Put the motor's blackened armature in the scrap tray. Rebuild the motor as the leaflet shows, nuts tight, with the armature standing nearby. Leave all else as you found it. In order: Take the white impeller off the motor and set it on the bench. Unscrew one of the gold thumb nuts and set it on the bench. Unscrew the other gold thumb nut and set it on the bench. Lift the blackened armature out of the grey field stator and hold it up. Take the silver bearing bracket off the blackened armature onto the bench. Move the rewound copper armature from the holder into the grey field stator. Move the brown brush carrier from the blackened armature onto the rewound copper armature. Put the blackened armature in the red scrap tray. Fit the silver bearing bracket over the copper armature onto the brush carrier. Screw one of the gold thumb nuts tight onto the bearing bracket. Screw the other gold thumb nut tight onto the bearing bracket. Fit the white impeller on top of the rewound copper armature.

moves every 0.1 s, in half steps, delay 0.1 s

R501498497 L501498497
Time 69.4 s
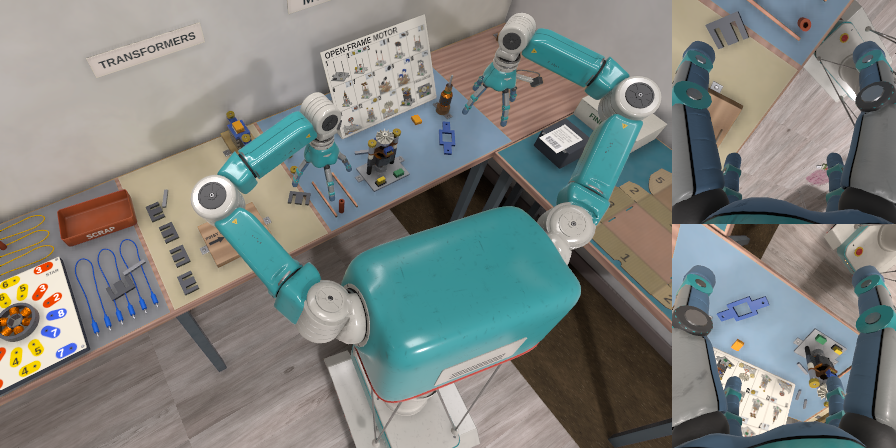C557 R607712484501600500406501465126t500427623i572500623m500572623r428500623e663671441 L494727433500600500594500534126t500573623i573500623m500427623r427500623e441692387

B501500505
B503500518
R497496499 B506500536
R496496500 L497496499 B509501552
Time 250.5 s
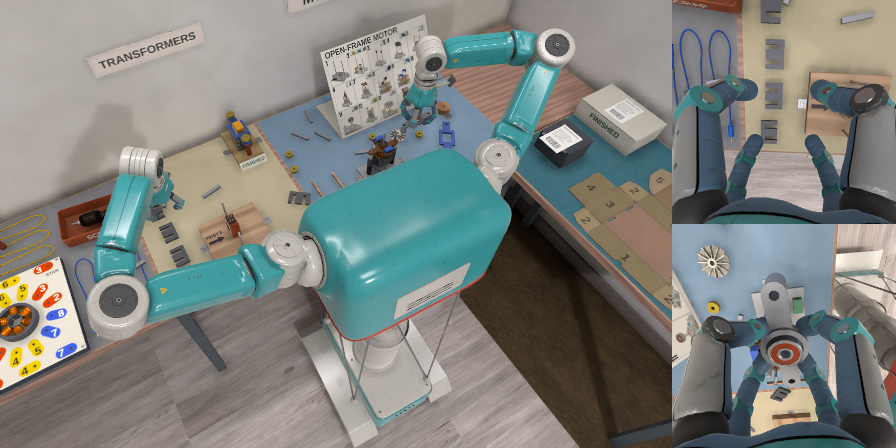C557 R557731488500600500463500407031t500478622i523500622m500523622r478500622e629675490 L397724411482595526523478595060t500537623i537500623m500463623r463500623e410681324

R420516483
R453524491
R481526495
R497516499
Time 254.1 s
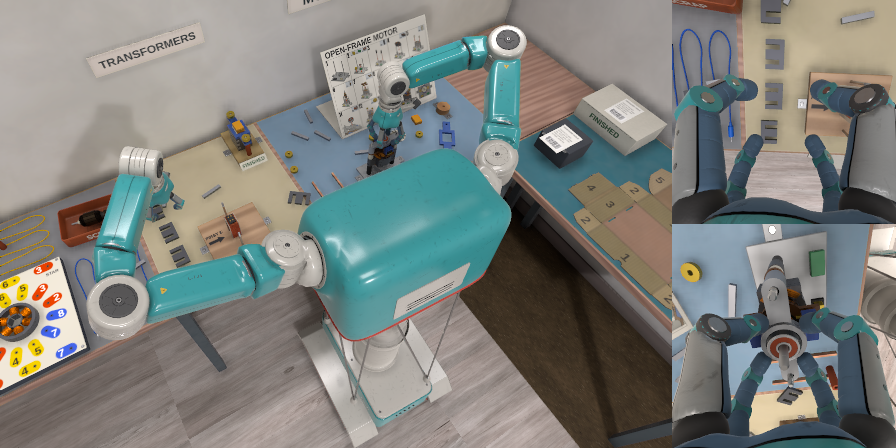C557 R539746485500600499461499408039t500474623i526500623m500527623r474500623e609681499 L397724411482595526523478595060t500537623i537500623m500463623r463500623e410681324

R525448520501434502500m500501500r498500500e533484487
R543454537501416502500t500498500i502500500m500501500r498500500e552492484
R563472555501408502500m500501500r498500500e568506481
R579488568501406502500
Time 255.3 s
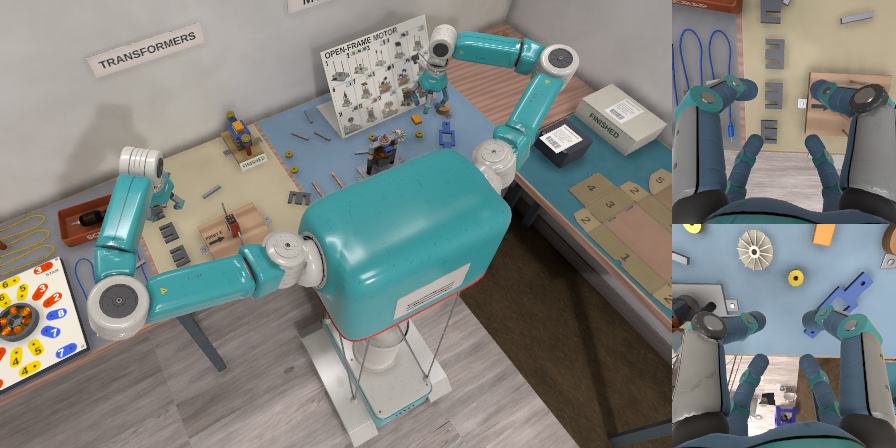C557 R574743515500600499599500486045t500471623i529500623m500529623r471500623e641687488 L397724411482595527523478595060t500537623i537500623m500463623r463500623e410681324

R502574499502436499500e499528509
R499560498503458501500
R499558498503480501500
R501564497500494500500
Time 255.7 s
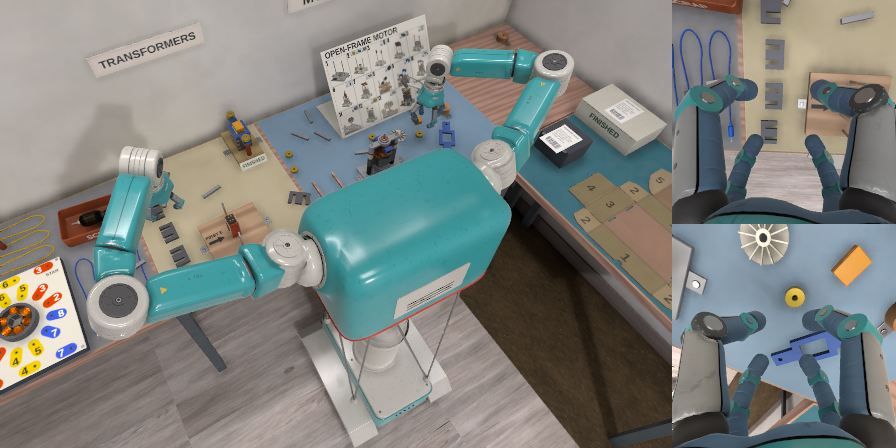C557 R575759516500600500595500532045t500471623i529500623m500529623r471500623e641692489 L397724411482595527523478595060t500537623i537500623m500463623r463500623e410681324

R500554500
R500536500
R499516498
hold
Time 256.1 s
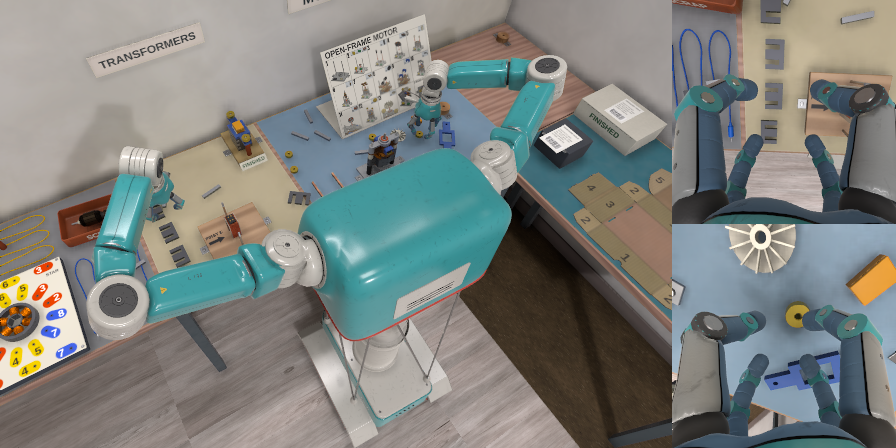C557 R575770516500600500594500535045t500471623i529500623m500529623r471500623e640697491 L397724411482595526523478595060t500537623i537500623m500463623r463500623e410681324

hold
hold
hold
R512496504
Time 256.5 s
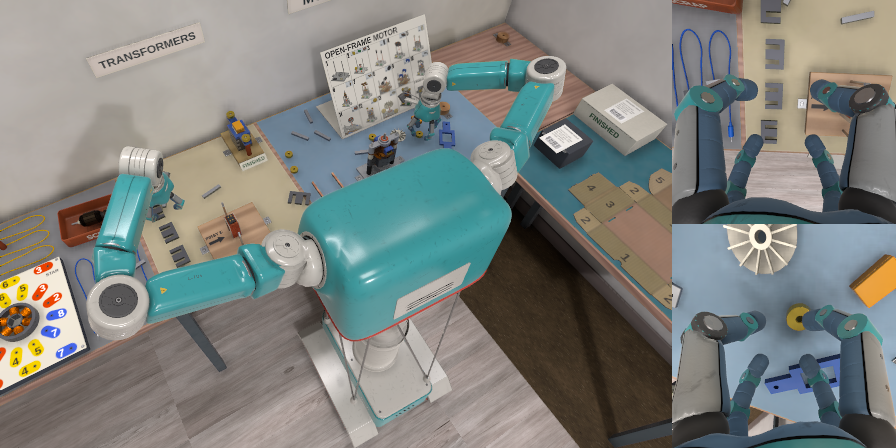C557 R575771516500600500594500535045t500471623i529500623m500529623r471500623e640697491 L397724411482595527523478595060t500537623i537500623m500463623r463500623e410681324

R528496506
R550498512
R569498516
R578498518
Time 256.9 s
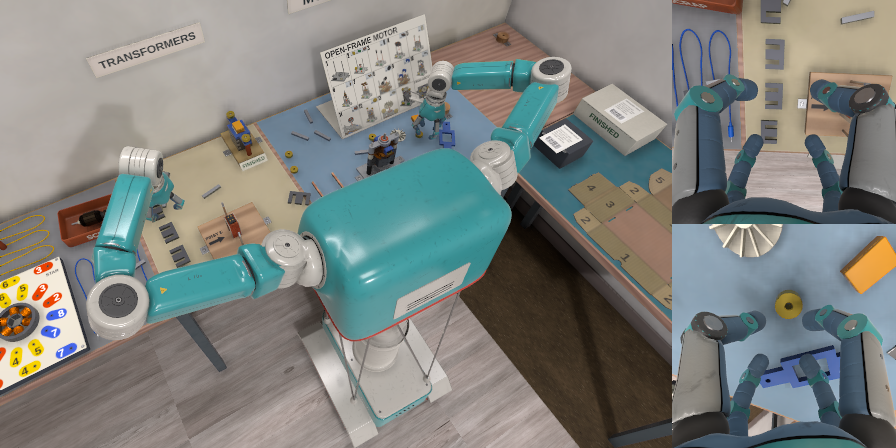C557 R581771518500600500594500535045t500471623i529500623m500529623r471500623e643696488 L397724411482595527523478595060t500537623i537500623m500463623r463500623e410681324

R574496518
R557496514
R538496509
R519498503
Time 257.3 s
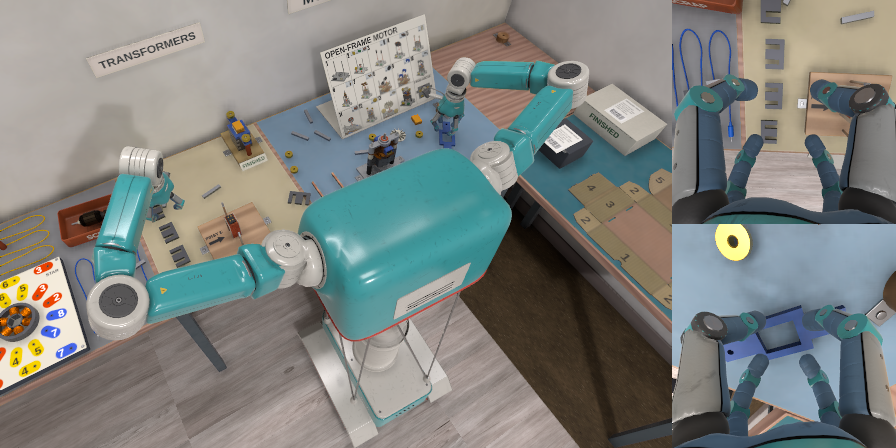C557 R596771521500600500594501535045t500471623i529500623m500529623r471500623e651693481 L397724411482595527523478595060t500537623i537500623m500463623r463500623e410681324

hold
hold
hold
hold
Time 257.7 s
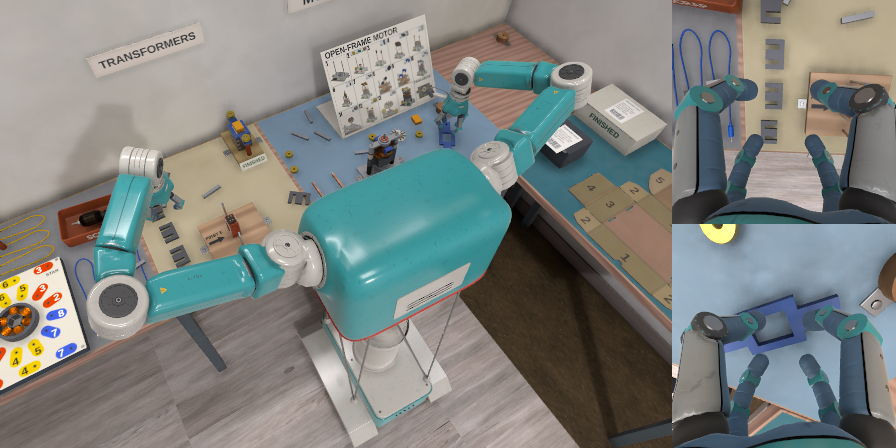C557 R598771522500600500594500535045t500471623i529500623m500529623r471500623e652693480 L397724411482595527523478595060t500537623i537500623m500463623r463500623e410681324

hold
hold
R497498499
hold
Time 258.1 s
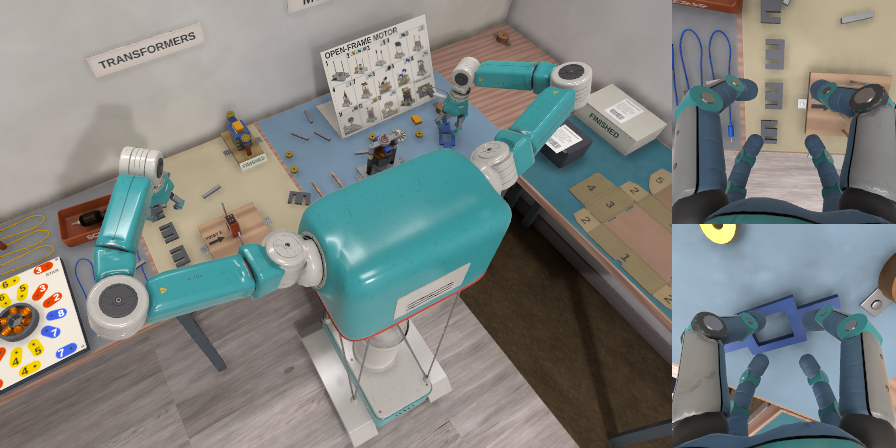C557 R598771522500600500594500535045t500471623i529500623m500529623r471500623e652693480 L397724411482595527523478595060t500537623i537500623m500463623r463500623e410681324

hold
hold
R490498496
R475498493
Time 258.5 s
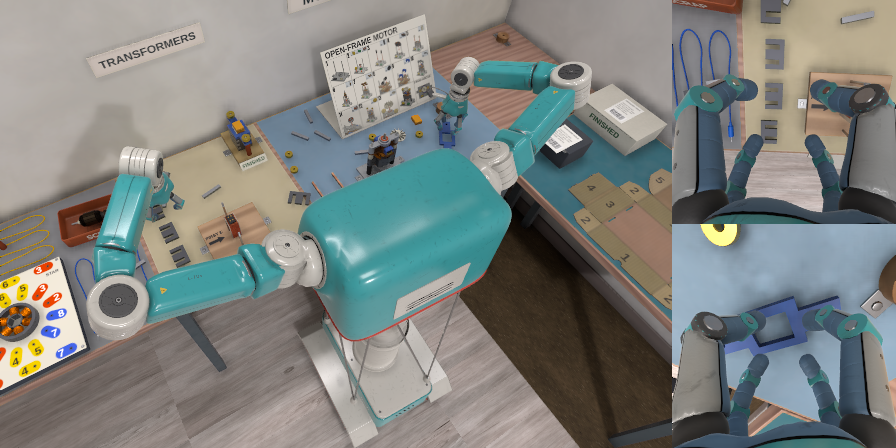C557 R597771522500600500594500535045t500471623i529500623m500529623r471500623e651693480 L397724411482595527523478595060t500537623i537500623m500463623r463500623e410681324

R452498487
R434498481e469506530
R425498479
R427496480
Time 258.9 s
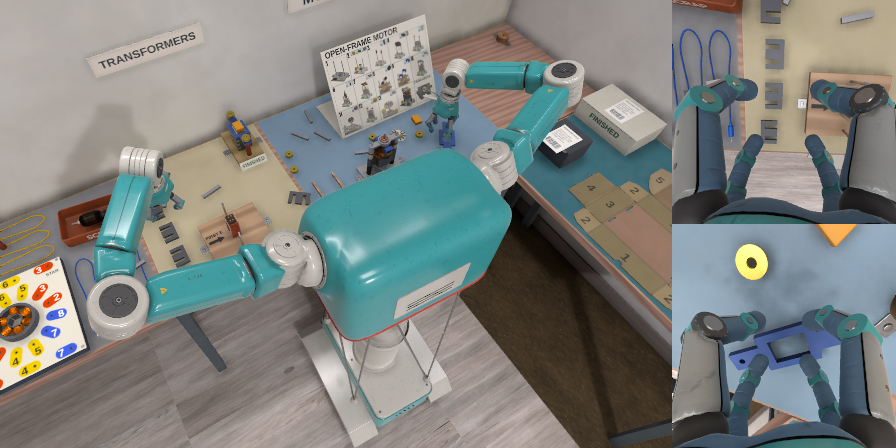C557 R588771519500600500594500535045t500471623i529500623m500529623r471500623e647695485 L397724411482595527523478595060t500537623i537500623m500463623r463500623e410681324

R444498484
R464498491
R485498495
hold
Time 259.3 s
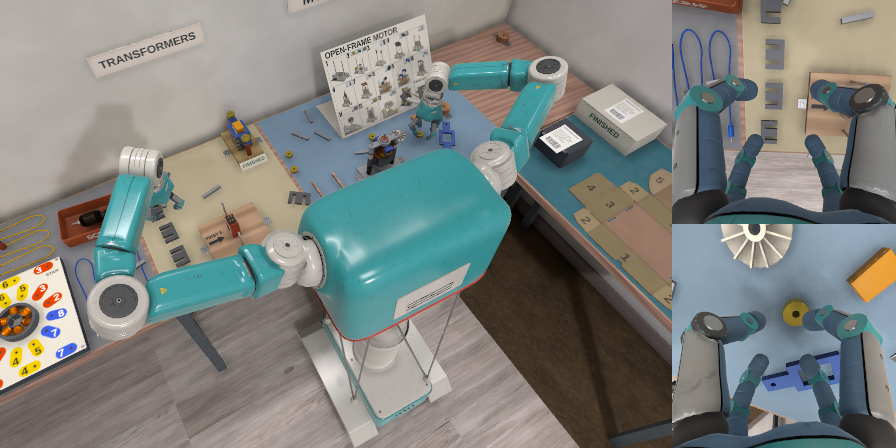C557 R575771516500600500594500535045t500471623i529500623m500529623r471500623e640697491 L397724411482595527523478595060t500537623i537500623m500463623r463500623e410681324

hold
hold
hold
R496502510t500503500i496500500m500496500r504500500
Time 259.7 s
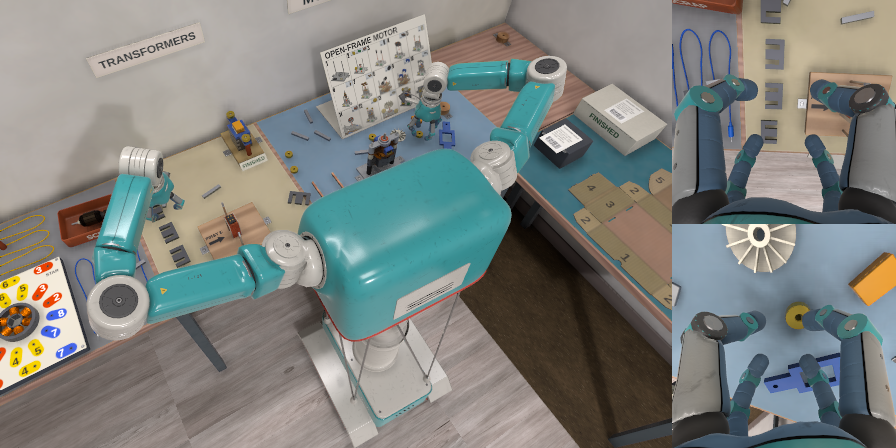C557 R575771516500600500594500535045t500471623i529500623m500529623r471500623e640697491 L397724411482595527523478595060t500537623i537500623m500463623r463500623e410681324

R494506522501498497500t500504500i495500500r505500500
R496516521m500496500r505500500
R497526514500500500500t500501500i497500499m500497499r503500499
R500528506t500507498i489500496m500489496r511500496
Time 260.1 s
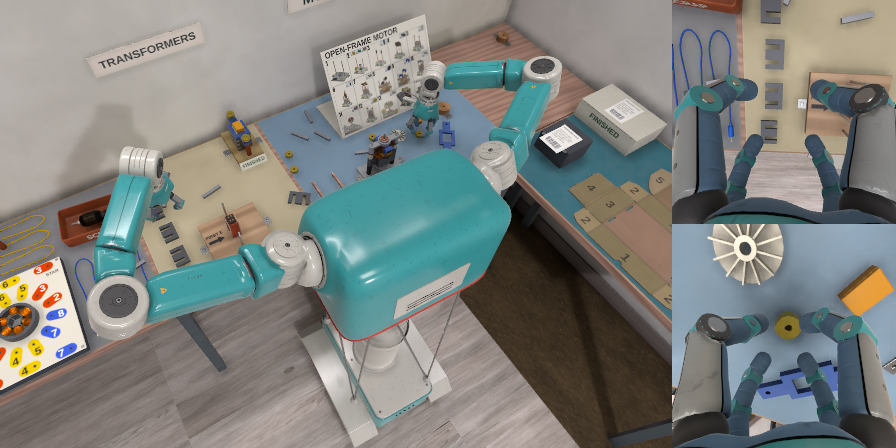C557 R574773520501600500593499536038t500475623i525500623m500526623r475500623e637698492 L397724411482595527523478595060t500537623i537500623m500463623r463500623e410681324

R500524500t500502500i496500499m500497499r504500499
R499514498t500508497i488500496m500489496r512500496
Rt500498501i505500502m500504502r495500502
hold
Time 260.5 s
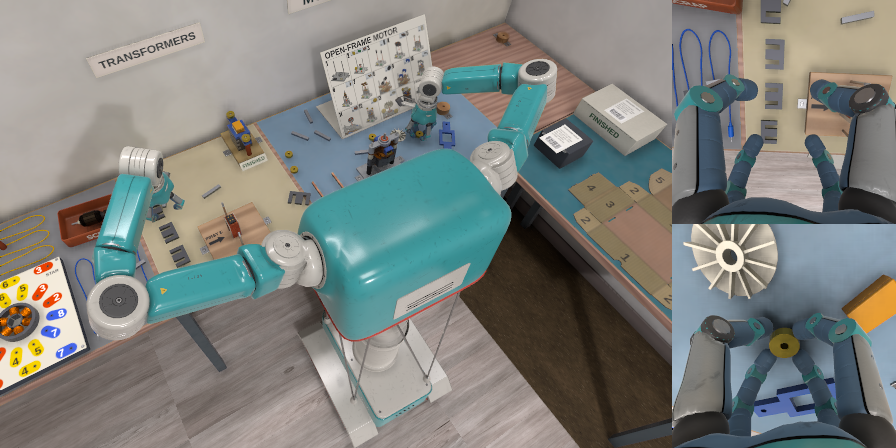C557 R574779520500600500593500535027t500479622i518500621m500520621r482500621e636701493 L397724411482595527523478595060t500537623i537500623m500463623r463500623e410681324

Rt500496502i507500503m500506503r493500503
Rt500502501i498500501m500499501r502500501
Rm500497501
Rt500504500i494500500m500495500r506500500
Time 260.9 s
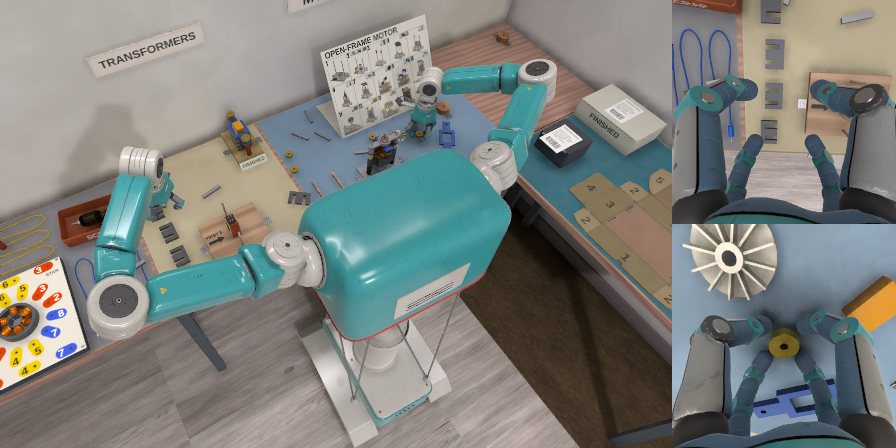C557 R574779520500600500594500535032t500477623i523500623m500523623r477500623e636701493 L397724411482595527523478595060t500537623i537500623m500463623r463500623e410681324

Rt500505500i495500500m500495500r506500500
Rt500505500i495500500m500495500r505500500
Rt500505500i494500500m500495500
Rt500502499i496500498m500496498r505500498
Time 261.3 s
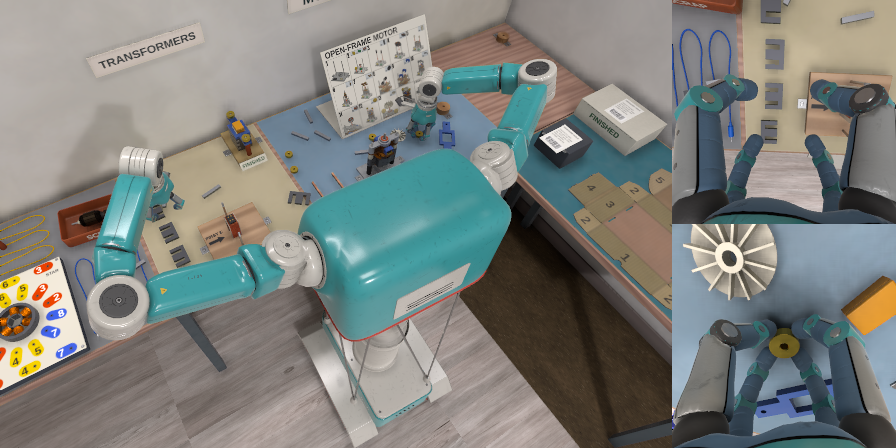C557 R574779520500600500594500535022t500482623i518500624m500518623r482500624e636701493 L397724411482595527523478595060t500537623i537500623m500463623r463500623e410681324

Rt500507496i488500494m500489494r512500494
Rt500512493i482500489m500482490r520500489
Rt500513493i480500488m500481489r521500488
hold
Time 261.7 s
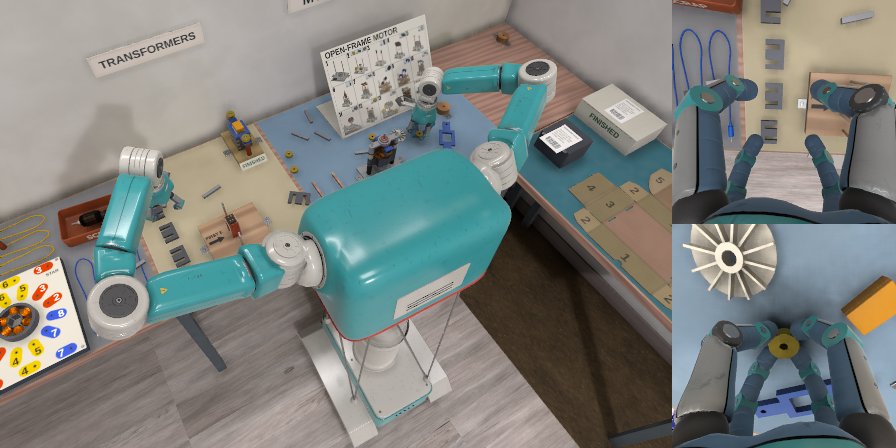C557 R574779520500600500594500535019t500484623i516500623m500517623r484500623e636701493 L397724411482595527523478595060t500537623i537500623m500463623r463500623e410681324

Rm500482490
R500494500i481500490
R500482500
R502466499
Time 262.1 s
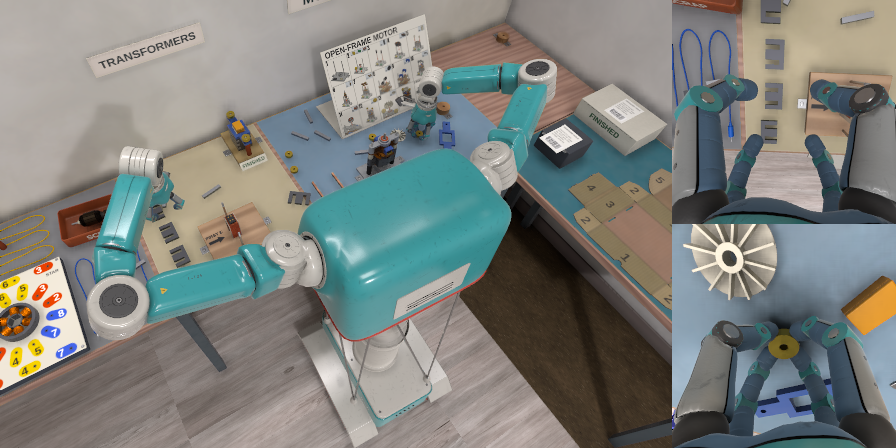C557 R574778520500600500594500535019t500484622i516500623m500516622r484500623e636701493 L397724411482595527523478595060t500537623i537500623m500463623r463500623e410681324

R501438497
R501416497
R499416498
R499430498500496500500
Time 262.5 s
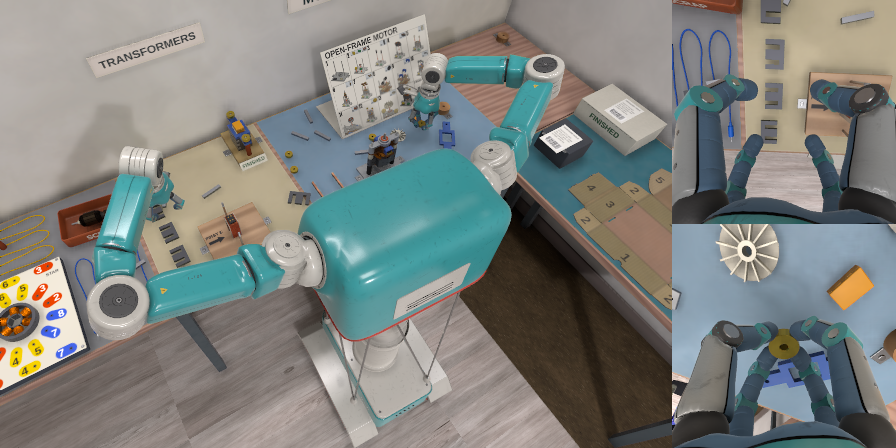C557 R574764520500600500594500535019t500484622i516500623m500516622r484500623e638696492 L397724411482595527523478595060t500537623i537500623m500463623r463500623e410681324

R502442499500480500500e501472493
R502444499500462500500
R499428498500438500500
R498414494500420500500
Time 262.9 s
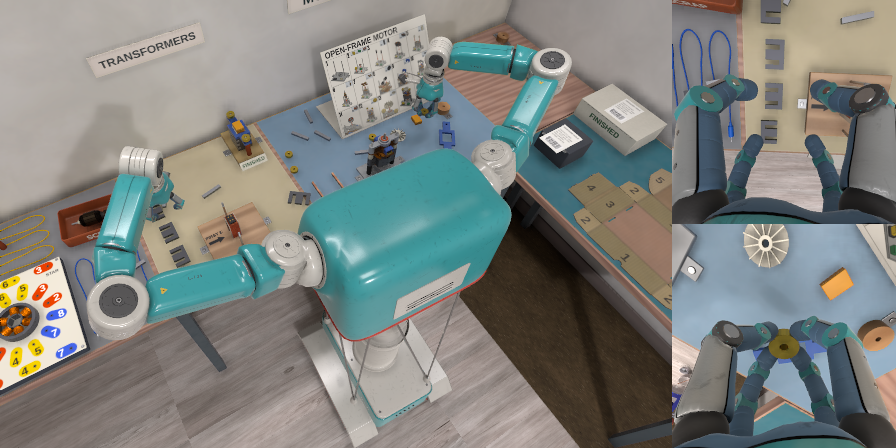C557 R574752520500600500585500553019t500484622i516500623m500516622r484500623e639691490 L397724411482595527523478595060t500537623i537500623m500463623r463500623e410681324

R490416485500408500500
R480430471500404500500
R464452454500402500500
R452470439502402499500
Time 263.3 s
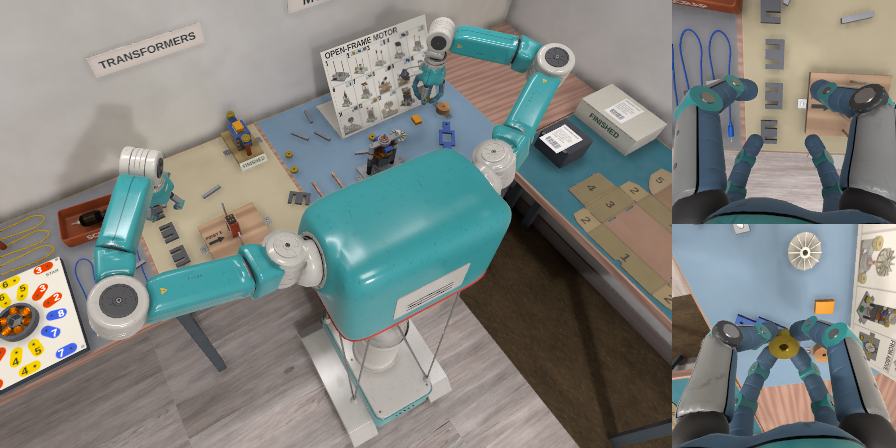C557 R571736516500600500533500595019t500484622i516500623m500516622r484500623e638687489 L397724411482595526523478595060t500537623i537500623m500463623r463500623e410681324

R441486429502404499500e463492519
R436494422500402500500e453494523
R436498420499404498500e447500528
R439502423500406500500e442504528
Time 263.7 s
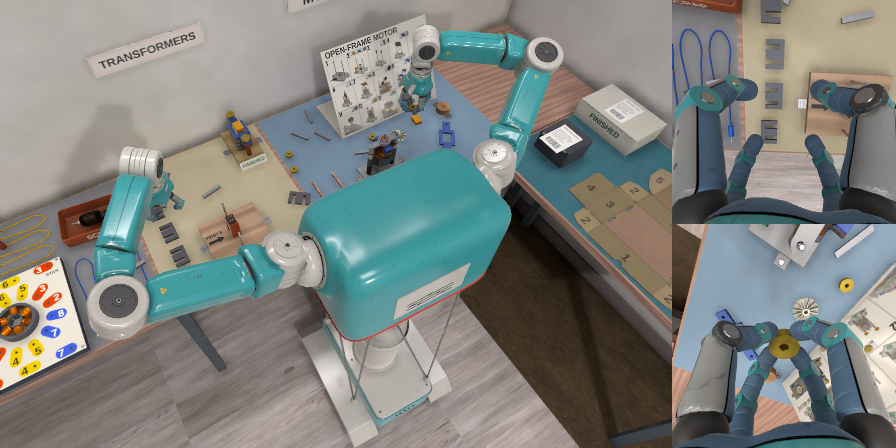C557 R558733501500600500462500592019t500484622i516500623m500516622r484500623e631685493 L397724411482595526523478595060t500537623i537500623m500463623r463500623e410682324

R453514441500416500500
R469526461498426501500
R483530479498446501500
R495524493500466500500
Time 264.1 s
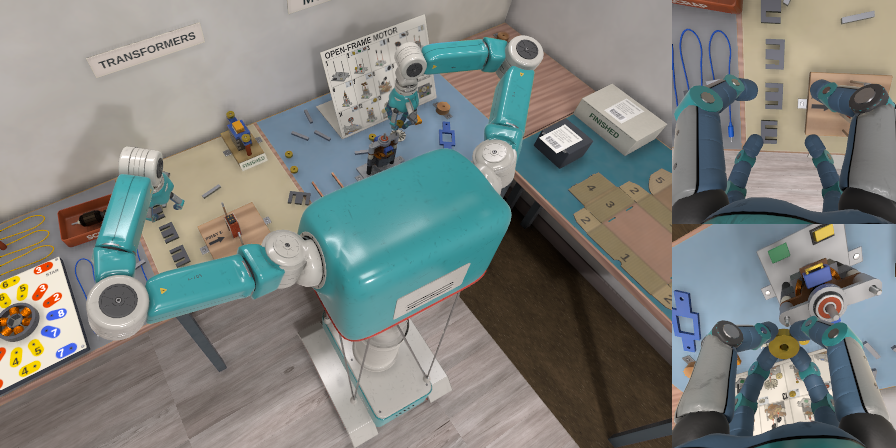C557 R549738490501600500417501555019t500484622i516500623m500516622r484500623e621688498 L397724411482595526523478595060t500537623i537500623m500463623r463500623e410681324

R501514497500484500500
hold
hold
R500496500
hold
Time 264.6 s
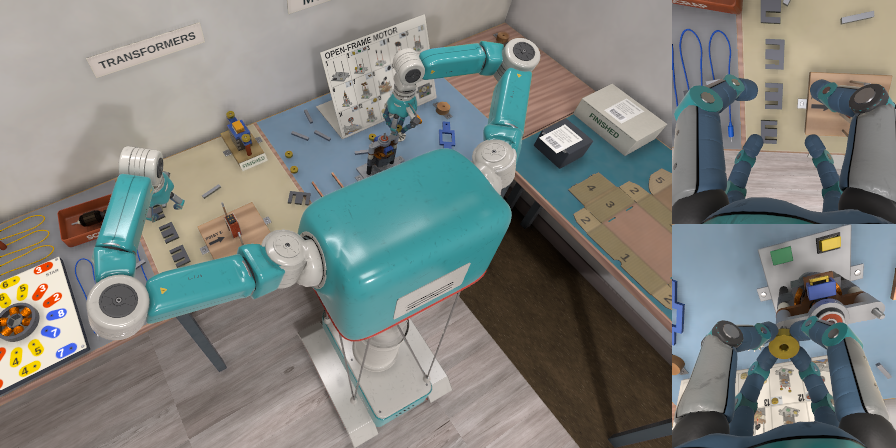C557 R549740490501600500411500546019t500484622i516500623m500516622r484500623e620690499 L397724411482595527523478595060t500537623i537500623m500463623r463500623e410681324

R500500500
R501504502
R501506502
R500506500
R501508497
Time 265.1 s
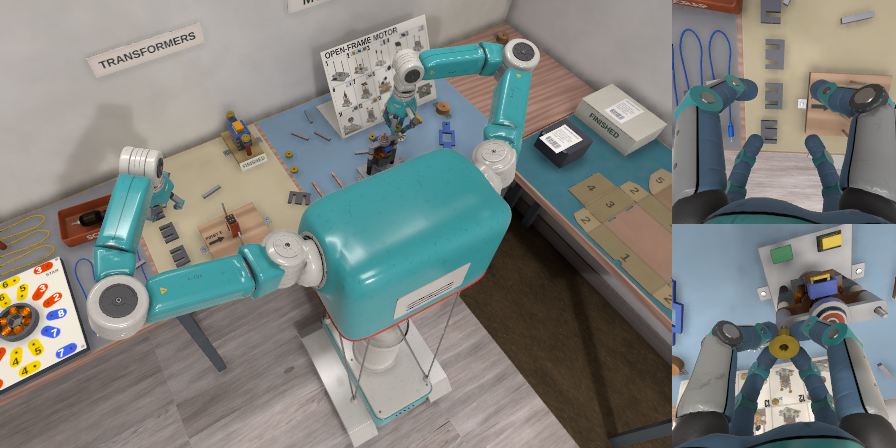C557 R549742490501600500411500546019t500484622i516500623m500516622r484500623e620691499 L397724411482595527523478595060t500537623i537500623m500463623r463500623e410681324

R501508497
R502506499m499483491
R499506498
hold
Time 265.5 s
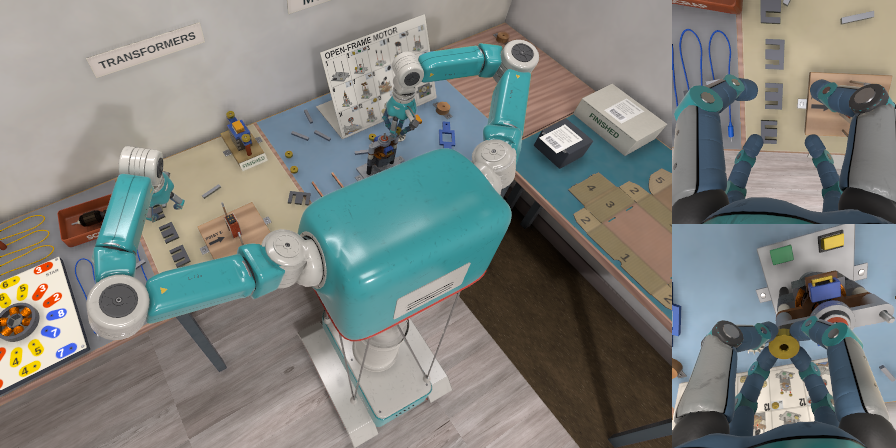C557 R549744490501600500411501546019t500484622i516500623m500516622r484500623e620692499 L397724411482595527523478595060t500537623i537500623m500463623r463500623e410681324

hold
R501498497
hold
R501498497500506500500
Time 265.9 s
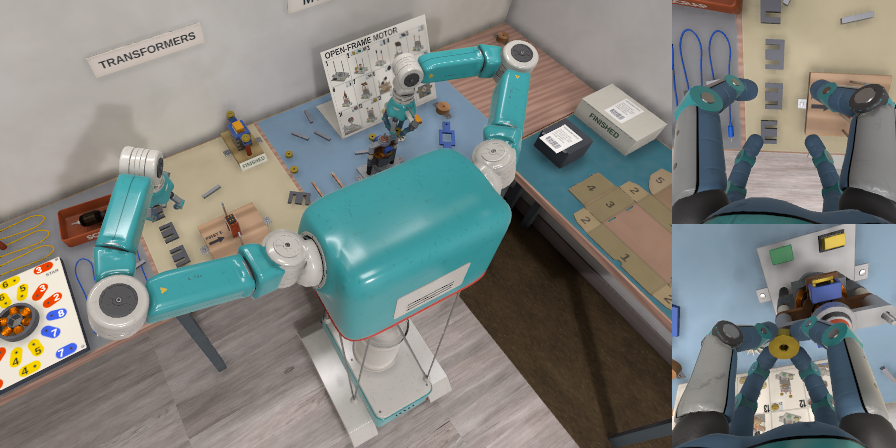C557 R549744490501600500411500546019t500484622i516500623m500516622r484500623e620692499 L397724411482595526523478595060t500537623i537500623m500463623r463500623e410681324

R501496497500536500500
R501496497498570501500e505486496
R499496498498596501500
R499496498500612500500
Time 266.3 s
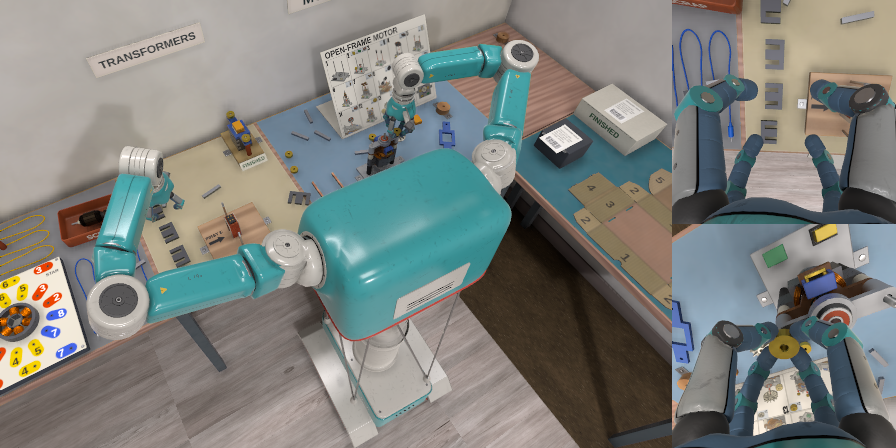C557 R549744490500600500426501567019t500484622i516500623m500516622r484500623e620691499 L397724411482595526523478595060t500537623i537500623m500463623r463500623e410681324

R499496498500616500500
R499496498500616500500
R499496498500618500500
R499496498500618500500e499486496
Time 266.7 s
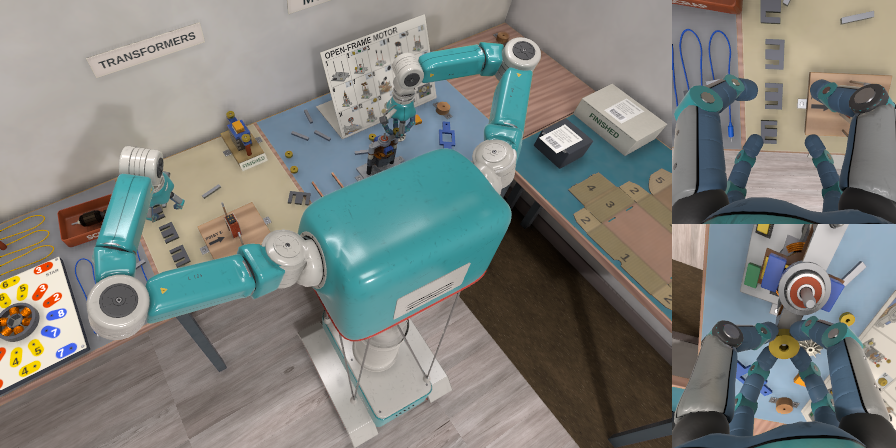C557 R549744490500600500500500600019t500484622i516500623m500516622r484500623e620689499 L397724411482595527523478595060t500537623i537500623m500463623r463500623e410681324

R499496498500618500500
R499496498500618500500i481499489m499482491r520499489
R499496498500616500500i481499489m499482491r520499489
R497496499499618498500i481499489m499482491r520499489e495484498
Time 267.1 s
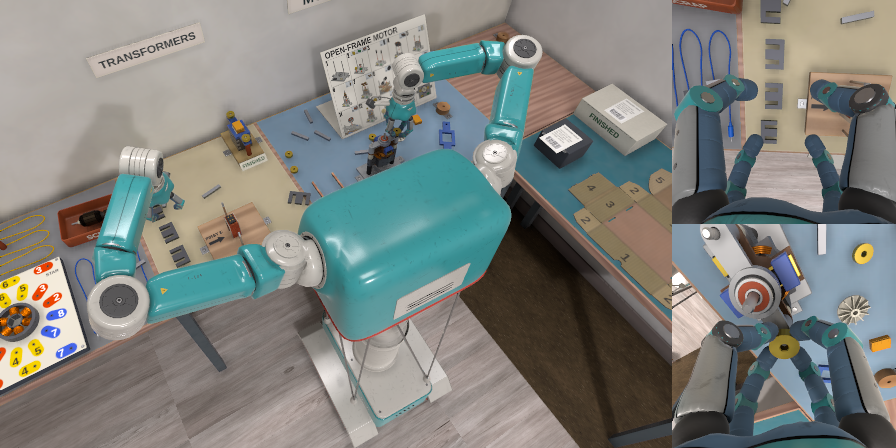C557 R548745490500600500576500565019t500484622i516500623m500516623r484500623e620687498 L397724411482595526523478595060t500537623i537500623m500463623r463500623e410682324

R497496499498618501500i481499489m499482491r520499489
R499496498500616500500i481499489m499482490r520499489
R500496500500618500500m499481490
R500496500500618500500m499482490
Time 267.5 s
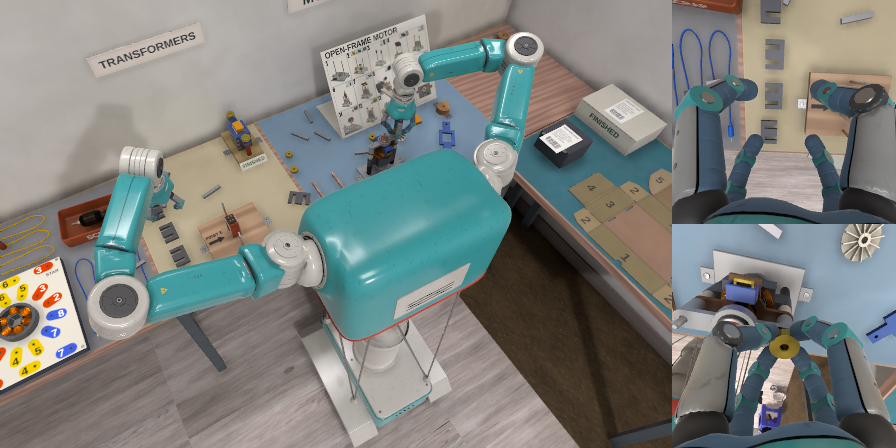C557 R548745490500600500599500484019t500484622i516500623m500517623r484500623e620685498 L397724411482595527523478595060t500537623i537500623m500463623r463500623e410682324

R500496500500618500500m499482490e500484496
R500496500500616500500m499482490
R500496500500618500500m499482490
R500498500498618501500m499482490
